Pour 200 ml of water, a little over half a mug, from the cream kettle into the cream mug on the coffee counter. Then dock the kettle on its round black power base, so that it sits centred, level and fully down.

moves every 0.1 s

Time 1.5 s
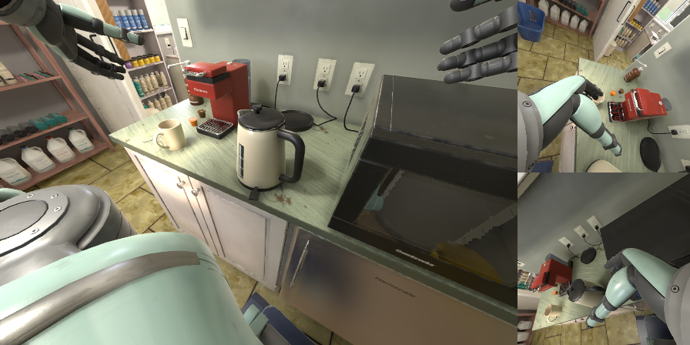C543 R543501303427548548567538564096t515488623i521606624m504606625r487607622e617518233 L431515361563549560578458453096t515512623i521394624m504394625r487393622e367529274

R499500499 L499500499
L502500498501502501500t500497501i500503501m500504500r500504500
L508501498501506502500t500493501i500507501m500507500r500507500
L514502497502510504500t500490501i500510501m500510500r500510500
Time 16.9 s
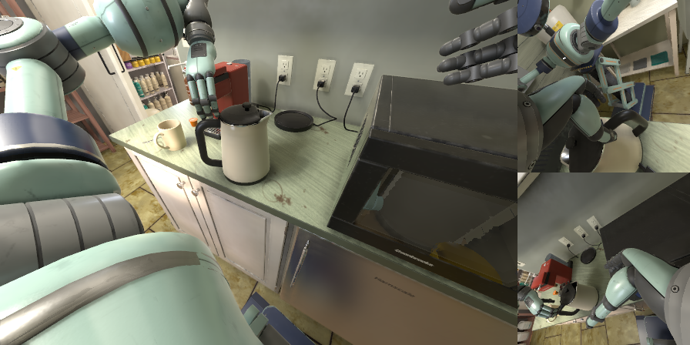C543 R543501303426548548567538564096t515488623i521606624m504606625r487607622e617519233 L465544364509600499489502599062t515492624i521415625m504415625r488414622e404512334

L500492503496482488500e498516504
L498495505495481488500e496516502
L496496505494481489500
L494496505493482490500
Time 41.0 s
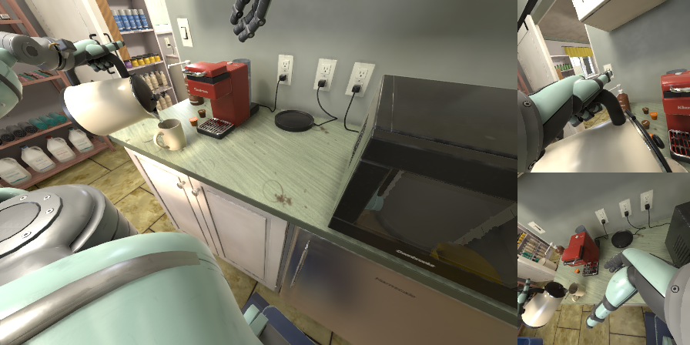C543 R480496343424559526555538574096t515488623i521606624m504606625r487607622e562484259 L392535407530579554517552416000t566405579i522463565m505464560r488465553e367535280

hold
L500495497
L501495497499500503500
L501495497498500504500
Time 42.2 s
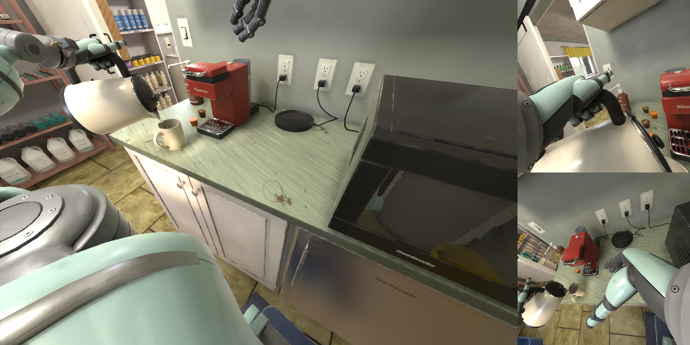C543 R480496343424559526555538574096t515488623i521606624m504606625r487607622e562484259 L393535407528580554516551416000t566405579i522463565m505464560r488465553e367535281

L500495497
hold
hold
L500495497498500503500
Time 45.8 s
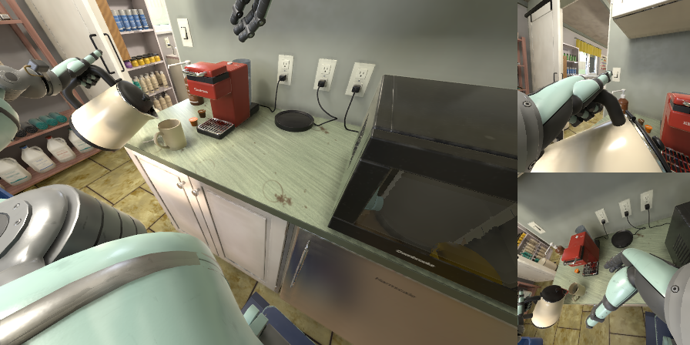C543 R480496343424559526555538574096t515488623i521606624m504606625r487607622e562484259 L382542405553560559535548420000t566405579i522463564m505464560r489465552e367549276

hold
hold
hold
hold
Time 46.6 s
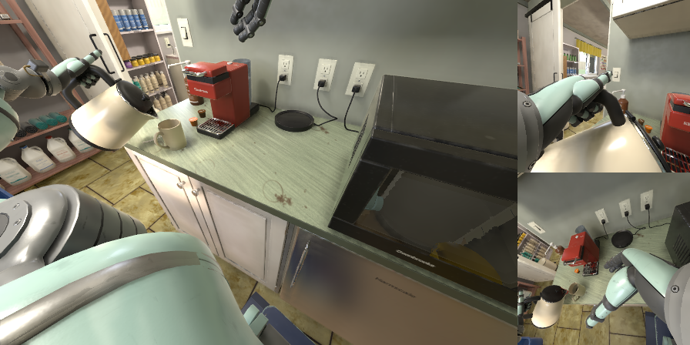C543 R480496343424559526555538574096t515488623i521606624m504606625r487607622e562484259 L381542405553560560535549420000t566405579i522463564m505464560r488465552e368549276

hold
hold
hold
hold
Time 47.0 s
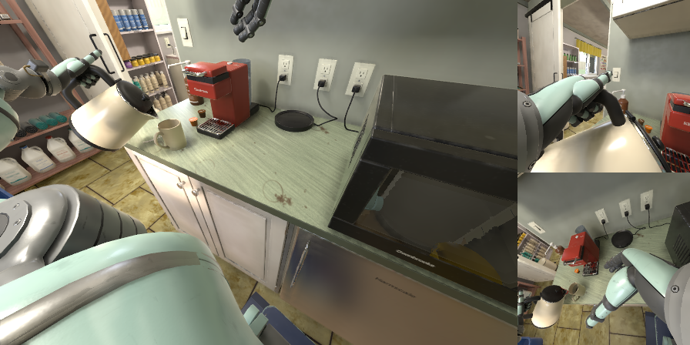C543 R480496343424559526555538574096t515488623i521606624m504606625r487607622e562484259 L381541405553560560535549420000t566405579i522463564m505464560r488465552e368549276

hold
hold
hold
hold
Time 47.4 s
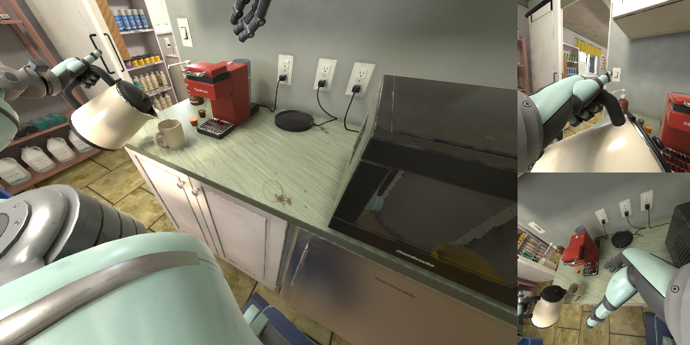C543 R480496343424559526555538574096t515488623i521606624m504606625r487607622e562484259 L381541405553560560535549420000t566405579i522463564m505464560r488465552e368549276

hold
hold
hold
hold
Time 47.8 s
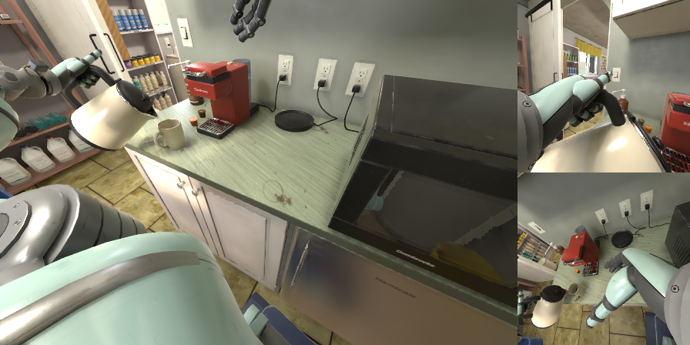C543 R480496343424559526555538574096t515488623i521606624m504606625r487607622e562484259 L381541405553560560535549420000t566405579i522463564m505464560r488465552e368549276

hold
hold
hold
hold
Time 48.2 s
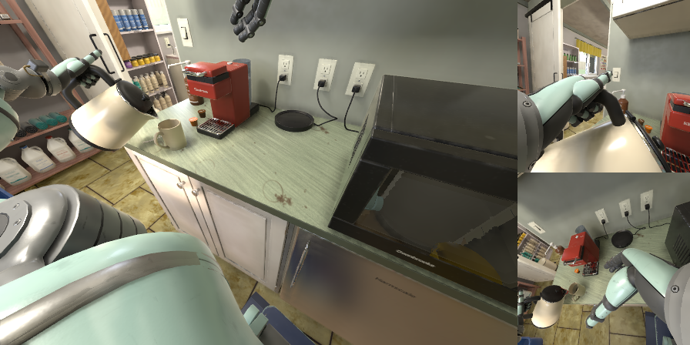C543 R480496343424559526555538574096t515488623i521606624m504606625r487607622e562484259 L381541405553560560535549420000t566405579i522463564m505464560r488465552e368549276

hold
hold
hold
hold
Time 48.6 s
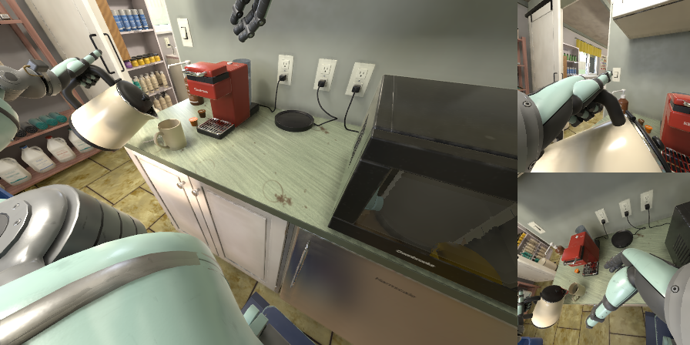C543 R480496343424559526555538574096t515488623i521606624m504606625r487607622e562484259 L381541405553560560535549420000t566405579i522463564m505464560r488465552e368549276

hold
hold
hold
hold
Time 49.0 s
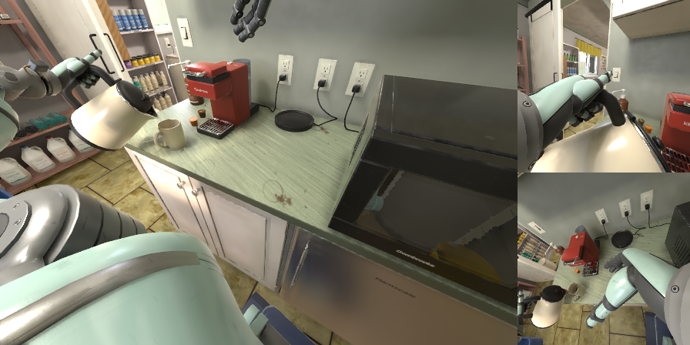C543 R480496343424559526555538574096t515488623i521606624m504606625r487607622e562484259 L381541405553560560535549420000t566405579i522463564m505464560r488465552e368549276

hold
hold
hold
hold
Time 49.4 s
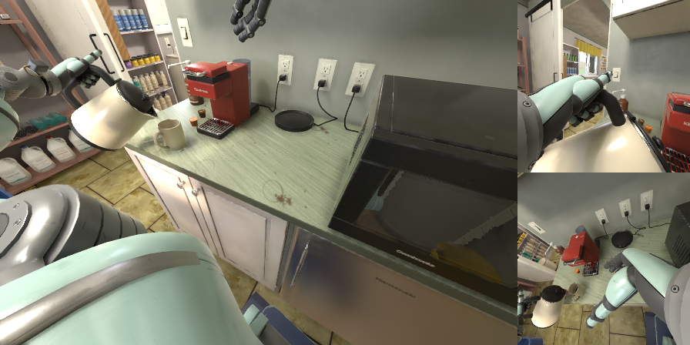C543 R480496343424559526555538574096t515488623i521606624m504606625r487607622e562484259 L381541405553560560535549420000t566405579i522463564m505464560r488465552e368549276

hold
hold
hold
hold
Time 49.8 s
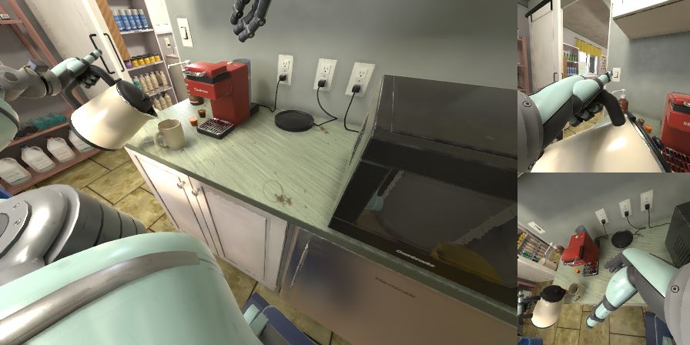C543 R480496343424559526555538574096t515488623i521606624m504606625r487607622e562484259 L381541405553560560535549420000t566405579i522463564m505464560r488465552e368549276

hold
hold
hold
hold
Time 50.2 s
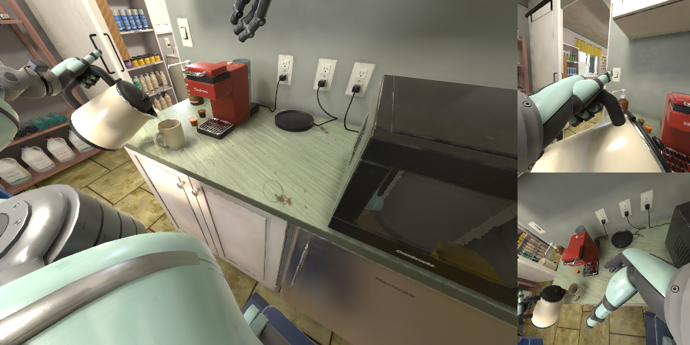C543 R480496343424559526555538574096t515488623i521606624m504606625r487607622e562484259 L381541405553560560535549420000t566405579i522463564m505464560r488465552e368549276

hold
hold
hold
hold
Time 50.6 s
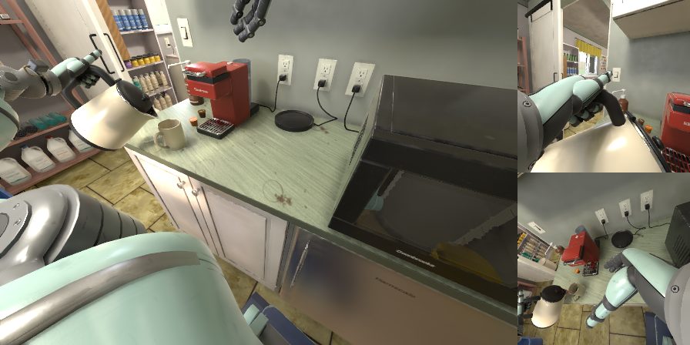C543 R480496343424559526555538574096t515488623i521606624m504606625r487607622e562484259 L381541405553560560535549420000t566405579i522463564m505464560r488465552e368549276

hold
hold
hold
hold
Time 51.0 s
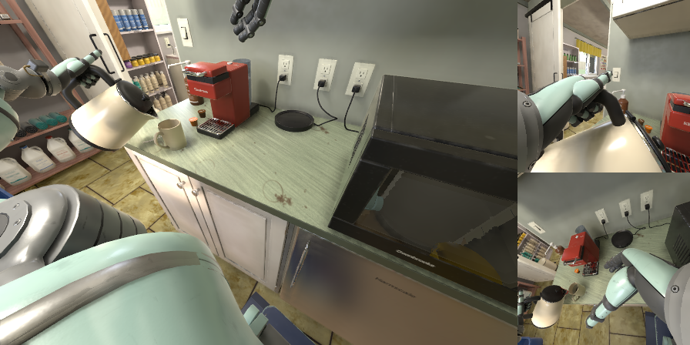C543 R480496343424559526555538574096t515488623i521606624m504606625r487607622e562484259 L381541405553560560535549420000t566405579i522463564m505464560r488465552e368549276

hold
hold
hold
hold
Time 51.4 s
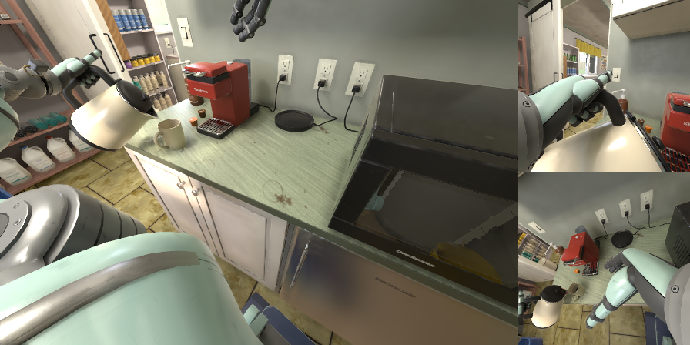C543 R480496343424559526555538574096t515488623i521606624m504606625r487607622e562484259 L381541405553560560535549420000t566405579i522463564m505464560r488465552e368549276

hold
hold
hold
hold
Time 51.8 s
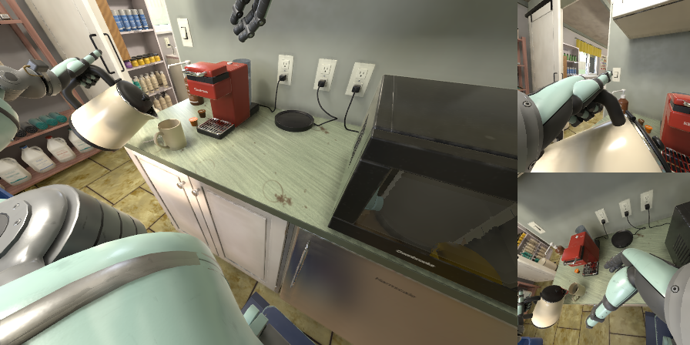C543 R480496343424559526555538574096t515488623i521606624m504606625r487607622e562484259 L381541405553560560535549420000t566405579i522463564m505464560r488465552e368549276

hold
hold
hold
hold
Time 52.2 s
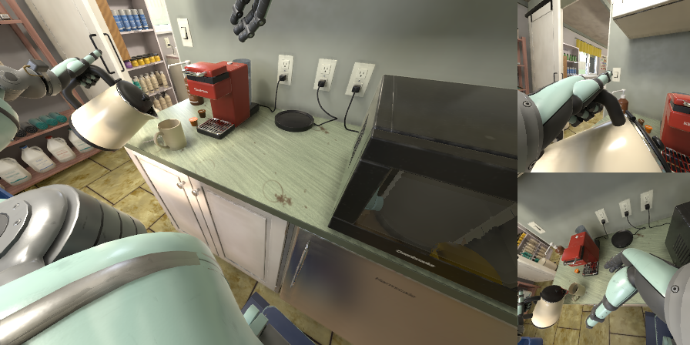C543 R480496343424559526555538574096t515488623i521606624m504606625r487607622e562484259 L381541405553560560535549420000t566405579i522463564m505464560r488465552e368549276

hold
hold
hold
hold
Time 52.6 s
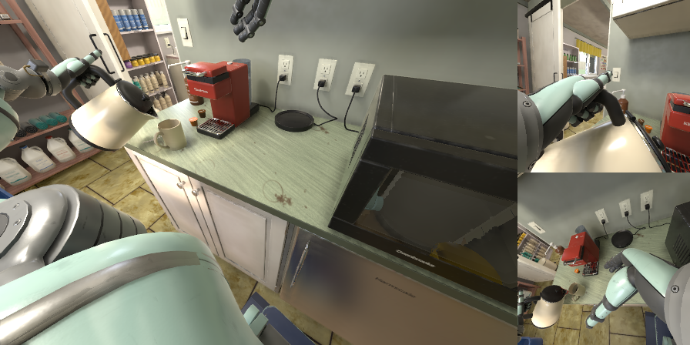C543 R480496343424559526555538574096t515488623i521606624m504606625r487607622e562484259 L381541405553560560535549420000t566405579i522463564m505464560r488465552e368549276

hold
hold
hold
hold
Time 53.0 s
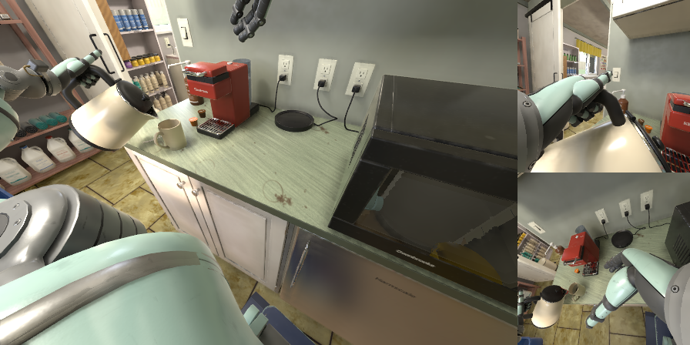C543 R480496343424559526555538574096t515488623i521606624m504606625r487607622e562484259 L381541405553560560535549420000t566405579i522463564m505464560r488465552e368549276

hold
hold
hold
hold
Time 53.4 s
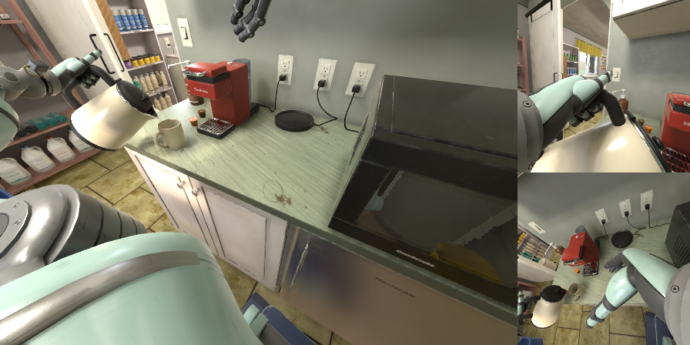C543 R480496343424559526555538574096t515488623i521606624m504606625r487607622e562484259 L381541405553560560535549420000t566405579i522463564m505464560r488465552e368549276

hold
hold
hold
hold
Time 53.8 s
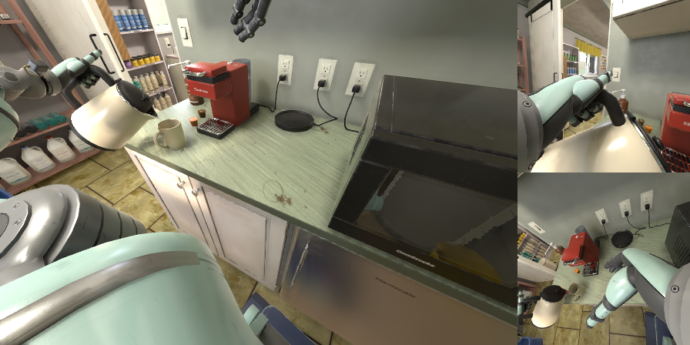C543 R480496343424559526555538574096t515488623i521606624m504606625r487607622e562484259 L381541405553560560535549420000t566405579i522463564m505464560r488465552e368549276

hold
hold
hold
hold
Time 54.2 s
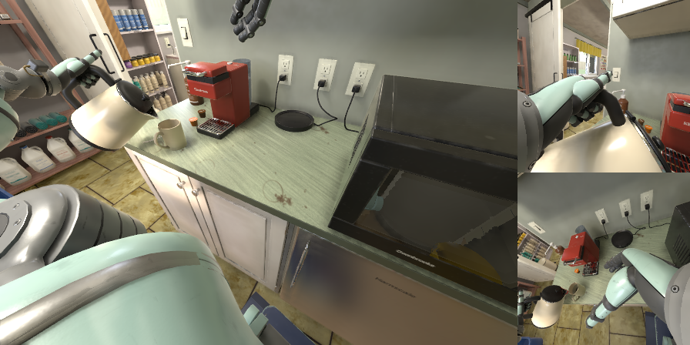C543 R480496343424559526555538574096t515488623i521606624m504606625r487607622e562484259 L381541405553560560535549420000t566405579i522463564m505464560r488465552e368549276

hold
hold
hold
hold
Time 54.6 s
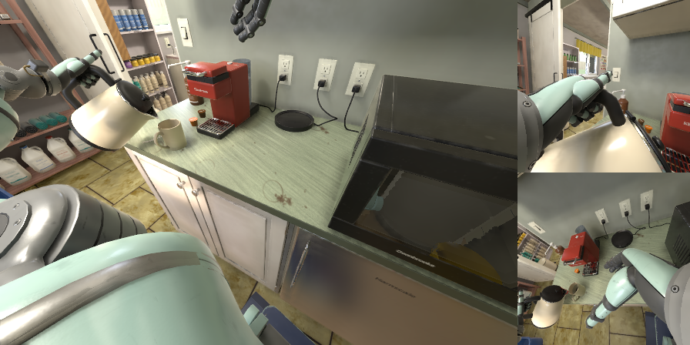C543 R480496343424559526555538574096t515488623i521606624m504606625r487607622e562484259 L381541405553560560535549420000t566405579i522463564m505464560r488465552e368549276

hold
hold
hold
hold
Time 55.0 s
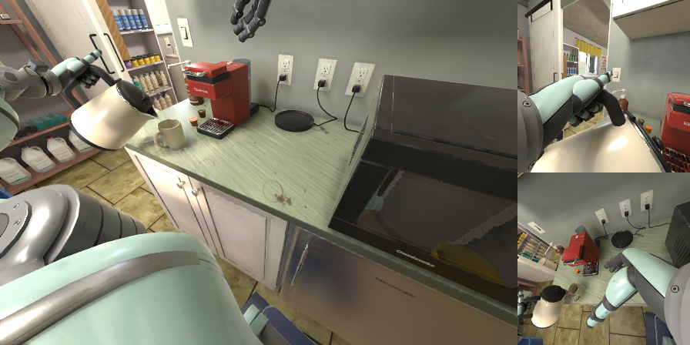C543 R480496343424559526555538574096t515488623i521606624m504606625r487607622e562484259 L381541405553560560535549420000t566405579i522463564m505464560r488465552e368549276

hold
hold
hold
hold
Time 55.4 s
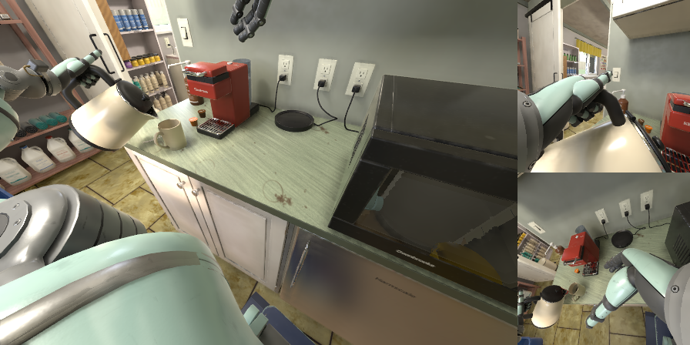C543 R480496343424559526555538574096t515488623i521606624m504606625r487607622e562484259 L381541405553560560535549420000t566405579i522463564m505464560r488465552e368549276

hold
hold
hold
hold
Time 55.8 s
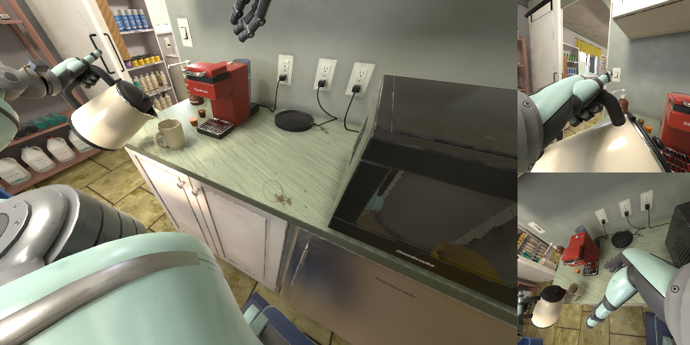C543 R480496343424559526555538574096t515488623i521606624m504606625r487607622e562484259 L381541405553560560535549420000t566405579i522463564m505464560r488465552e368549276

hold
hold
hold
hold
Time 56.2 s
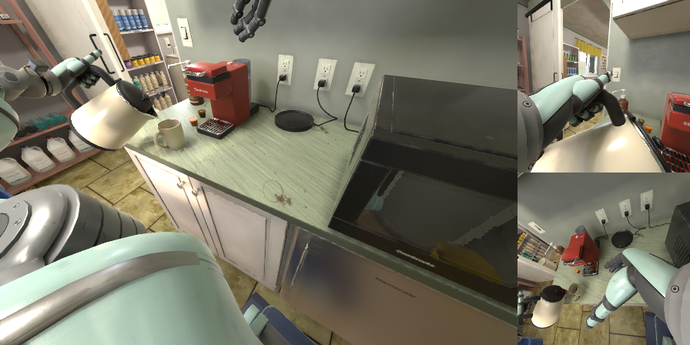C543 R480496343424559526555538574096t515488623i521606624m504606625r487607622e562484259 L381541405553560560535549420000t566405579i522463564m505464560r488465552e368549276

hold
hold
L506489494499502497500
L513481491500503493500
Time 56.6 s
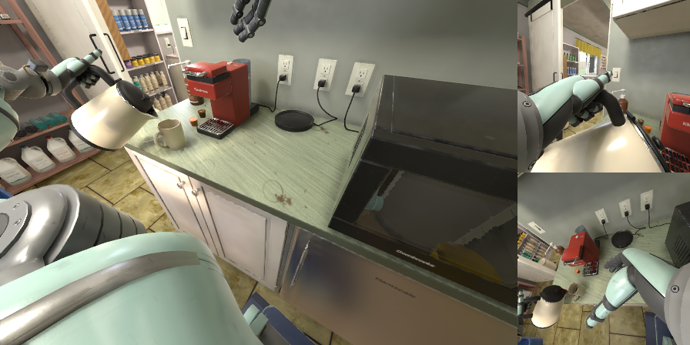C543 R480496343424559526555538574096t515488623i521606624m504606625r487607622e562484259 L382541404555559559535548420000t566405579i522463565m505464560r488465552e368549276

L521473489501504489500
L524469487501505488500
L529466486501507485500
L531467485501507484500
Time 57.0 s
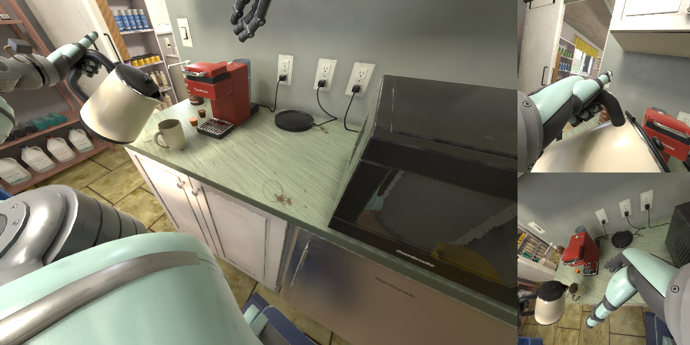C543 R480496343424559526555538574096t515488623i521606624m504606625r487607622e562484259 L393529400569545556538543418000t566405579i522463564m505464560r488465552e367550275

L533469485501507484500
L534471485500507484500
L535475484500508483500r500497496
L537479484500509483500
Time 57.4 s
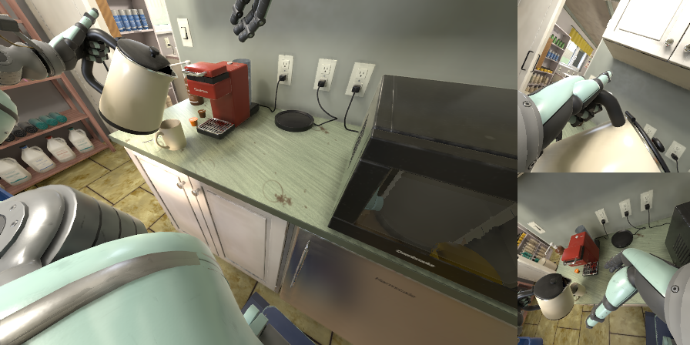C543 R480496343424559526555538574096t515488623i521606624m504606625r487607622e562484259 L409517394584526548539535415000t566405579i522463564m505464560r488466552e367550274

L537483484499508484500
L538486485498508484500
L539490486498509483500r499497496
L541493487498509483500
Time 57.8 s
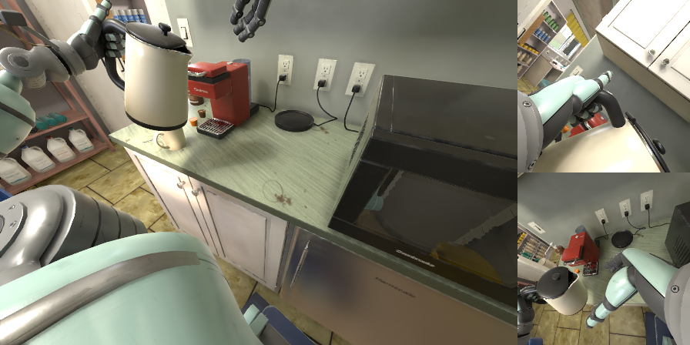C543 R480496343424559526555538574096t515488623i521606624m504606625r487607622e562484259 L426512388593505537535525410000t566405579i522464564m505465559r488466551e368551274

L541496488497508483500
L542499490496508483500
L545501493496508484500
L548503497496508484500
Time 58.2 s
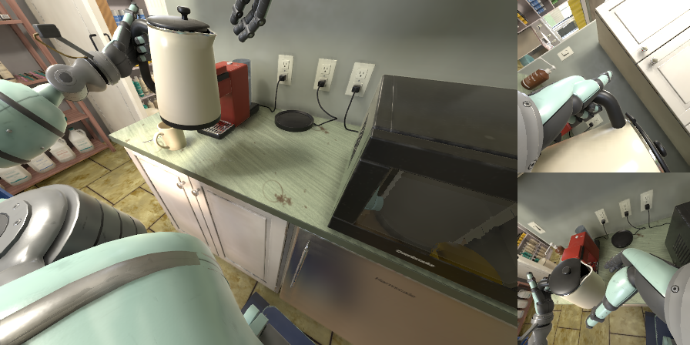C543 R480496343424559526555538574096t515488623i521606624m504606625r487607622e562484259 L445511384595484526529514405000t566405580i522464564m505465559r488466550e367548278

L551507502496507486500e507473545
R500499498 L551509507497506490500e512475553
L549512514497503495500e516475558
L547512519498502497500e523479563
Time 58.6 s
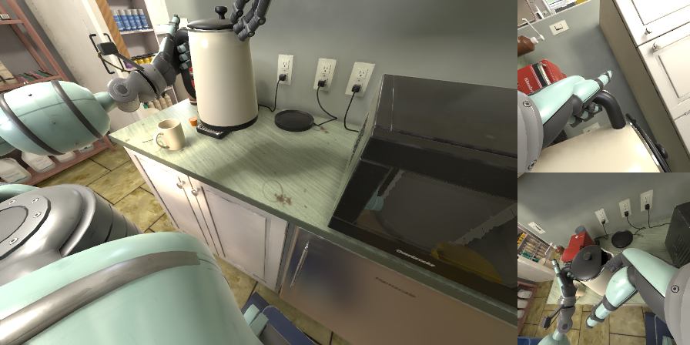C543 R480496343424559526555538574096t515488623i521606624m504606625r487607622e561484259 L467515387594472519522508403000t566405580i522464564m505465559r488466550e370540293

L545515524498499498500e529488564
L541514528499497498500e534495563
L537514531499496499500
L535515535499494499500
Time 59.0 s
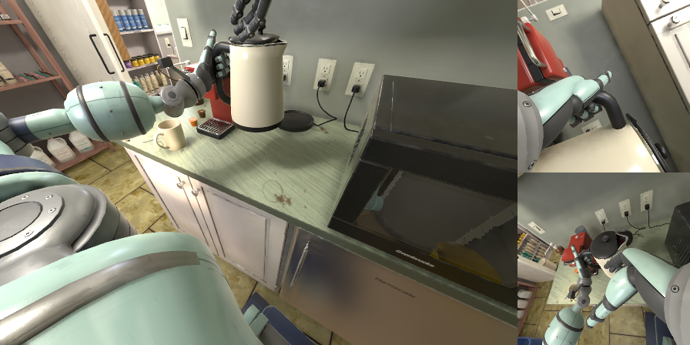C543 R480496343424559526555538574096t515488623i521606624m504606625r487607622e562484259 L486523399594471521524508403000t566405580i522464564m505465559r488466550e381537314

L531514537499492499500
L529513539498491499500
L527512541498491498500
L527511542499490498500
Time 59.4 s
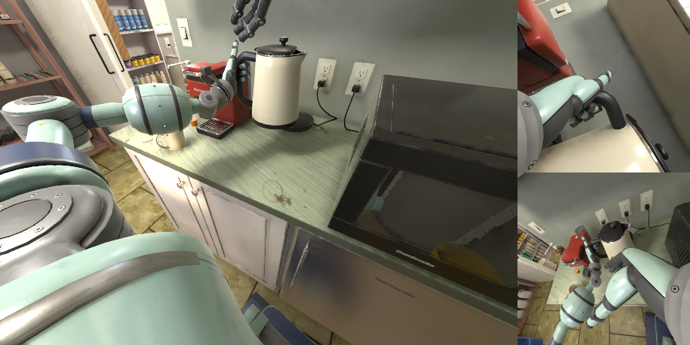C543 R480496343424559526555538574096t515488623i521606624m504606625r487607622e561484259 L499531417591472531534507406000t566405580i522464564m505465559r488466550e396539331

L525511542499489498500
L523509542499488498500
L522509543499488498500
L522508543499488498500e567510528
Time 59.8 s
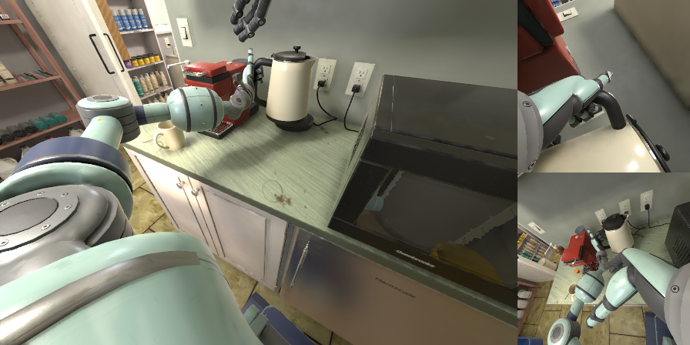C543 R480496343424559526555538574096t515488623i521606624m504606625r487607622e561484259 L510538436585471544548508413000t566405580i522464564m505465558r488466550e416543344

L519507539498488498500e566507523
L517504534499489498500e564508517
L513502527499491498500e557509511
L508499519499492498500e552508509
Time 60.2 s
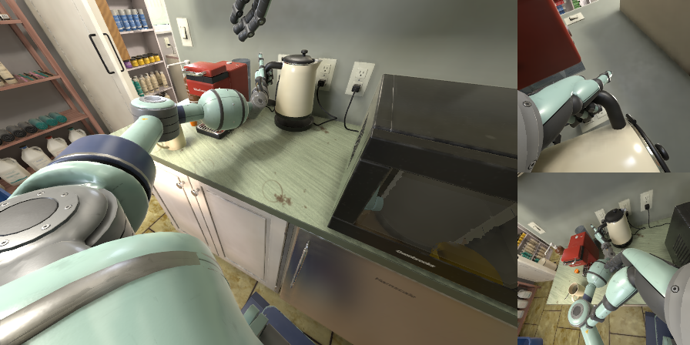C543 R480496343424559526555538574096t515488623i521606624m504606625r487607622e561484259 L518544452578472556560508420000t566405580i522464564m505465559r488466550e436546350

L502495510
hold
hold
hold
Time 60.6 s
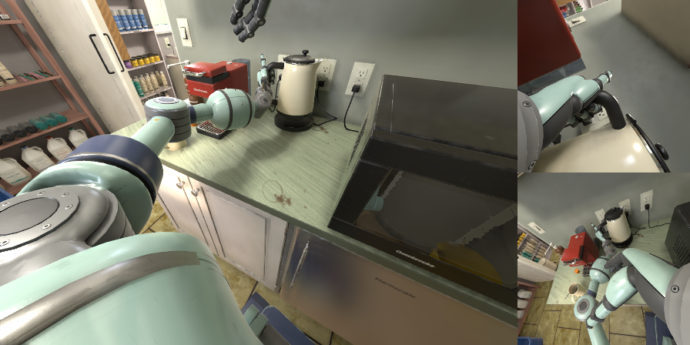C543 R480496343424559526555538574096t515488623i521606624m504606625r487607622e561484259 L519544456575472559563508423000t566405580i522464564m505465559r488466550e441547351

hold
L499495497499500497500
hold
hold
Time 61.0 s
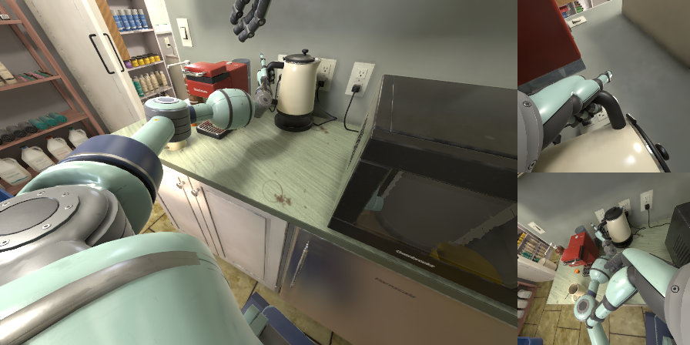C543 R480496343424559526555538574096t515488623i521606624m504606625r487607622e561484259 L519544456575471559563507423000t566405580i522464564m505465559r488466550e441547351

hold
hold
hold
hold
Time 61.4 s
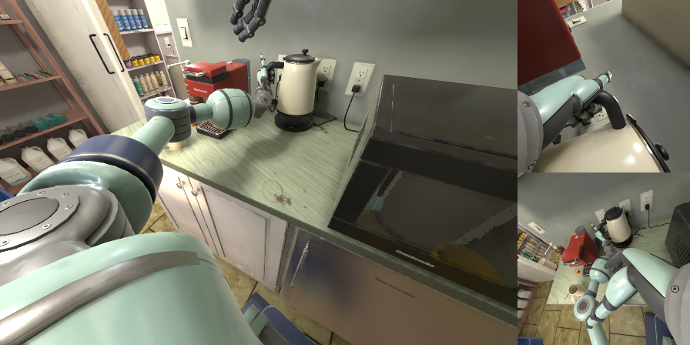C543 R480496343424559526555538574096t515488623i521606624m504606625r487607622e561484259 L519544456575471559563507423000t566405580i522464564m505465559r488466550e441547351

hold
hold
hold
hold
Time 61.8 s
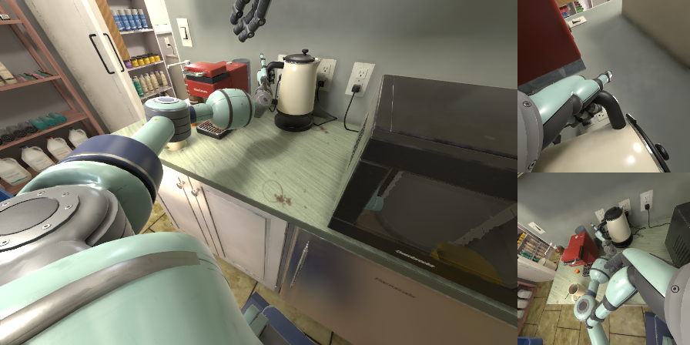C543 R480496343424559526555538574096t515488623i521606624m504606625r487607622e561484259 L519544456575471559563507423000t566405580i522464564m505465559r488466550e441547351

hold
hold
hold
hold
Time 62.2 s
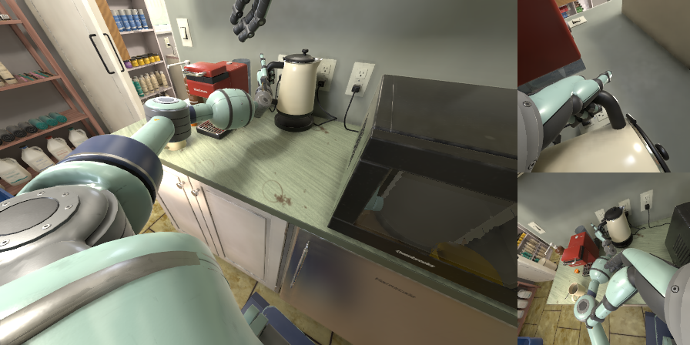C543 R480496343424559526555538574096t515488623i521606624m504606625r487607622e561484259 L519544456575471559564507423000t566405580i522464564m505465559r488466550e441547351

hold
hold
hold
hold
